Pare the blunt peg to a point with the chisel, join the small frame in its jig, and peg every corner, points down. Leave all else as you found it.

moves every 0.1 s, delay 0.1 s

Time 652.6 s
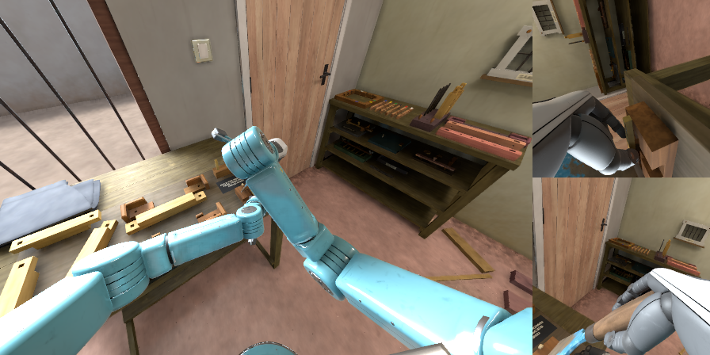C543 R499579351479588543574486566026t512523624i521564625m503564626e533593286 L490628363454553571416500446010t515471624i515435625m506456574e431586279 E491543

L503504501500501500500
L501504500
hold
hold
hold
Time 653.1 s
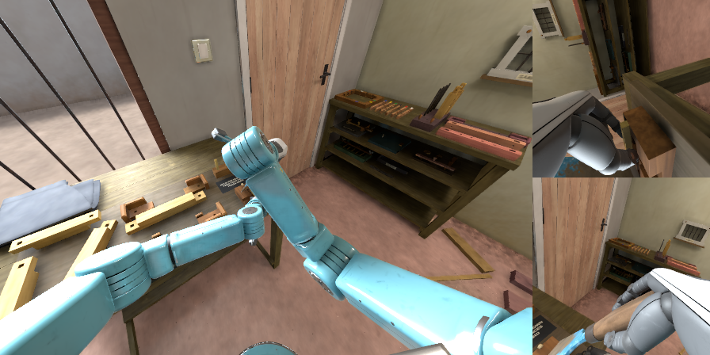C543 R499579351479588543574486566026t512523624i521564625m503564626e534593286 L491629363455553572415500447010t515471624i515435625m506456574e432586279 E491543

L500500500t500498500i500501500
Lt500495500i500503500
hold
Lt500496500i500503500
Lt500497500i500504500
hold
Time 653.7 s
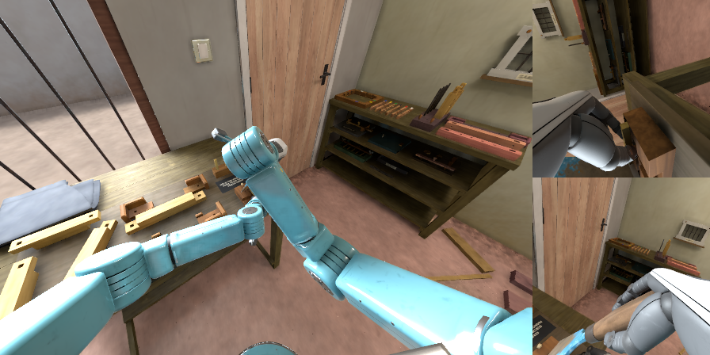C543 R499579351479588543574486566026t512523624i521564625m503564626e533593286 L491629363455553572415500447004t515466624i515438625m506456574e432586279 E491543

Li500502500
Lt500493498i501506498m500500498
Lt500492498i501507498m500500497
Lm500500497
Lm500500497
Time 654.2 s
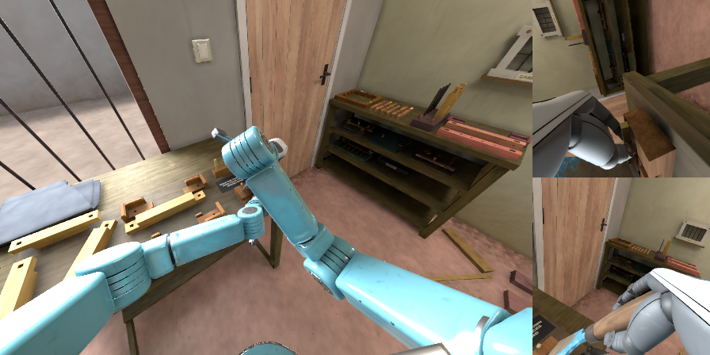C543 R499579351479588543574486566026t512523624i521564625m503564626e533593286 L491629363455553572415500447000t515463624i516442625m506456572e432586279 E491543

Lm500500497
Lt501496499i501505499m500500497
L498499501500499500500i500504499m500500497
L496498503t501497499m500500497
L495498505500499500500i500503499
L494499506500499500500t501498499
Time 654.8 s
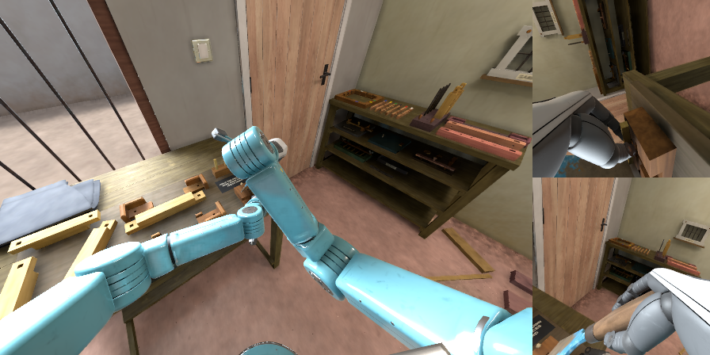C543 R499579351479588543574486566026t512523624i521564625m503564626e533593286 L490629363454553571416500446000t515463624i516442625m506456568e432586279 E491543

L496501504500499500500i500502499m500500501
L498502502
hold
Lt500496499i501504499
Lt500495499i501505499m500500499
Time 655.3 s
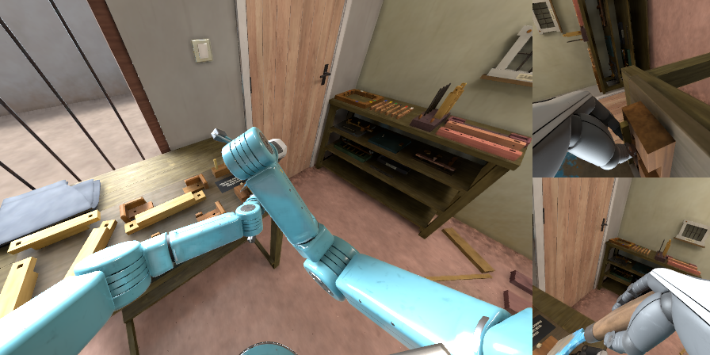C543 R499580351479588543574486566026t512523624i521564625m503564626e534593285 L489629365453553571416500445000t516463624i516442625m507456567e432586279 E491543

Lt500494499m500500498
hold
Lt500497499i500502499
Lt500500499i500500499m500500501
Lt500501500i500499500
Lt500502500i500498500
Lt500502500
Rt504523494m501490496
L501500499t500502500m500500502
L503500497t500502500i500499500m500501503
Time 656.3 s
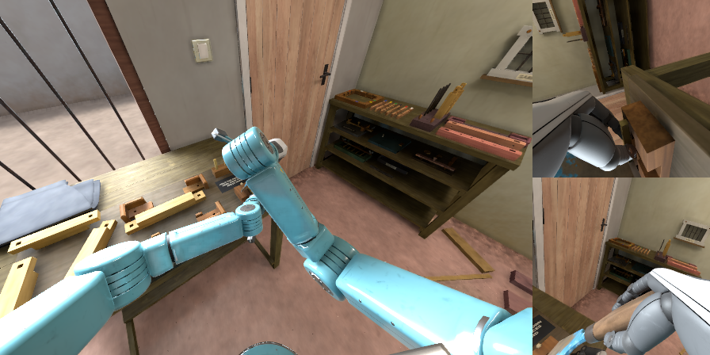C543 R499579351479588543574486566026t512523624i521564625m503564626e534593286 L489629365453553571416500445002t516465624i516440625m507456567e432586279 E491543

L504500496t500502500m500501505
L502500497i499499500m500500505
Lt500502501m500500502
Lm499500502
hold
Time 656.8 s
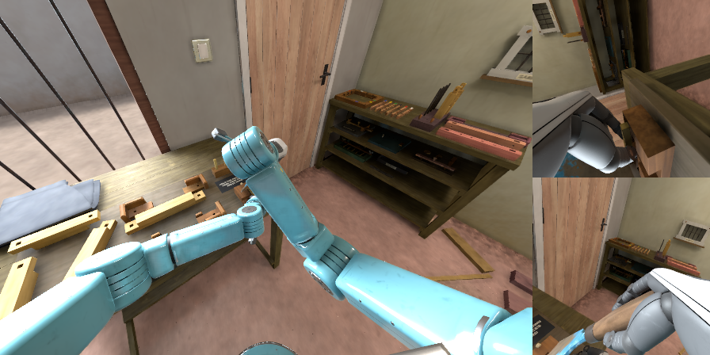C543 R499579351479588542574486566026t513523624i521564625m503564626e533593286 L490629364453553571416500445006t515469625i515438625m507457573e432586279 E491543

hold
R500500500501499501500
hold
R501499499e504500502
R501498499501500501500 L500500500
R500498500
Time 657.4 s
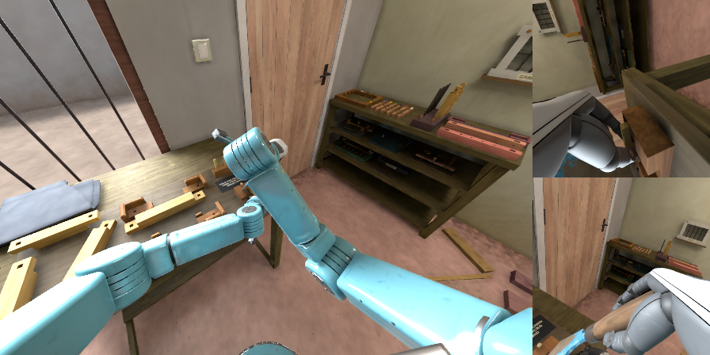C543 R499579351478588543573486567026t512523624i521564625m503564626e534593286 L490629364453553571416500445006t515469625i515438625m506457574e432587279 E491543

R499499501501500501500e504499503
R498500503e506498505
R498500503502500501500e506498505
R498500503e505498505
R498500502e505498505
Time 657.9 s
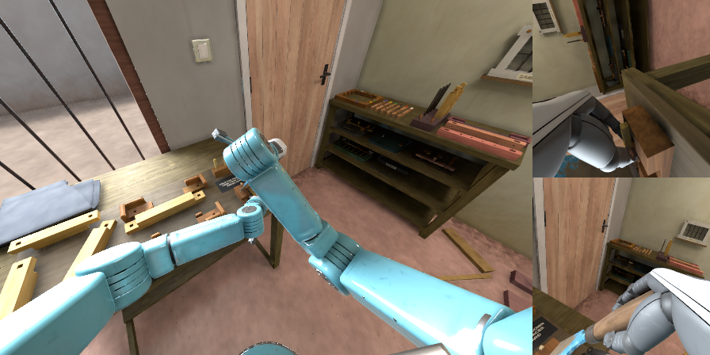C543 R498580352477587544573486566026t512523624i521563625m503564626e536592287 L490629364453553571416500445006t515469625i515438625m506457574e432586279 E491543

R499501502e504498503
R499502501e503500501
R500501500e502500500
Re501501500
Rt502524493
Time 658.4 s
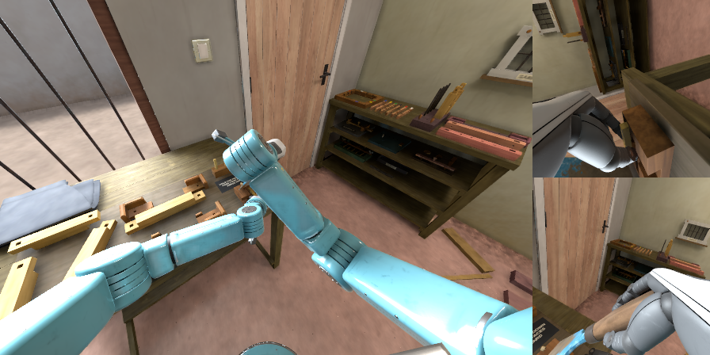C543 R498580352477586545573486566026t512523624i521563625m503564626e538592289 L490629364453553571416500445006t515469625i515438625m506457574e432587279 E491543

hold
hold
L500500500500499500500
hold
L500500500500499500500
hold
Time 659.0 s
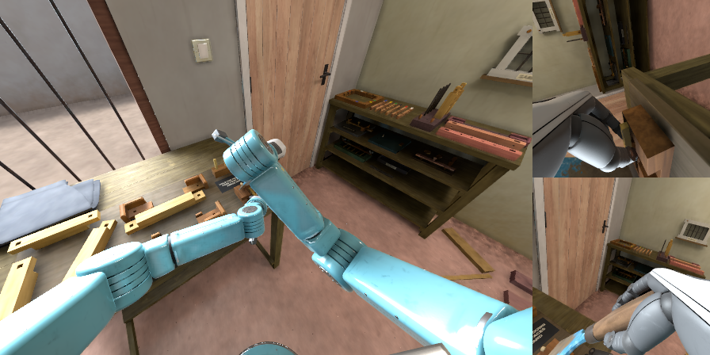C543 R498580352477586545574486566026t512523624i521563625m503564626e538592289 L490629364453553570417500444006t515469625i515438625m506457574e432587279 E491543

hold
Lt500496500i500501501
Lt500495500i500503501
Lt500498499i500502500
Lt500493498i501505498
Lt499499500i500502500
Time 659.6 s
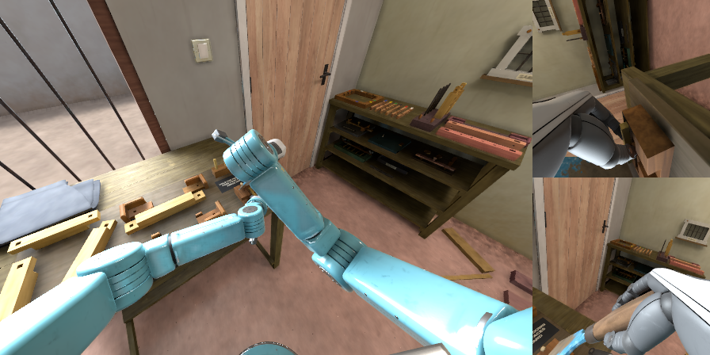C543 R498580352477586545574486566026t512523624i521563625m503564626e538592289 L489629364452553570417500444002t515465625i516440626m506457574e432587279 E491543

Li500501500
Lt501495498i501506498m500500499
L498499501501500498500t502489496i502511496m501500497
L496498502502500497500t501492497i501507497
L495499503503500496500i501507498m500500497
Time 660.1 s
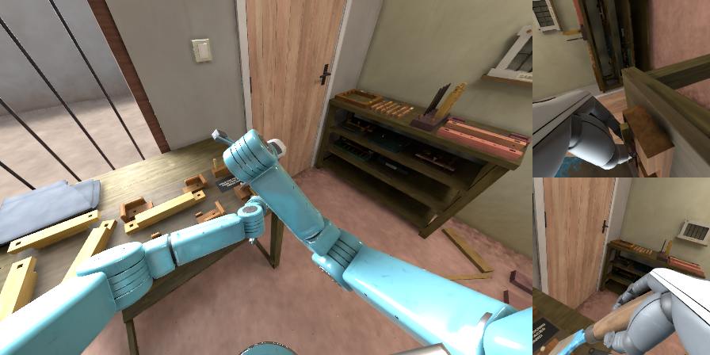C543 R498580352477586545574486566026t512523624i521563625m503564626e538592289 L489629364453553570417501444000t515463624i516443625m506457573e432587279 E491543

L494500503504500495500t501492498i501508498m500500497
L494500503504500495500t501490497i501510497m500500497
L494500502503500496500t501491497m500500497
L496500501502500497500t501493498i501507498m500500497
Lt501495498i501505498m500500497
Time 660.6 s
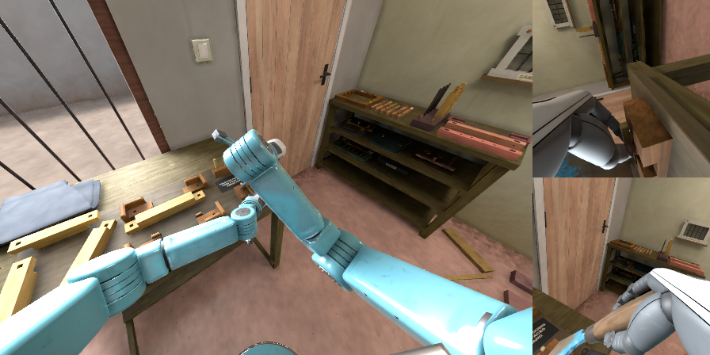C543 R498580352477586545574486566026t512523624i521563625m503564626e538592289 L487629365457553573418510444000t515463624i516443625m507457568e429589277 E491543

Lt501496499i501504499m500500497
Lt500497499i500502499m500499499
Li500503499
L499500500502500497500m500500501
L497501499506500492500t501495499i501504499m500500501
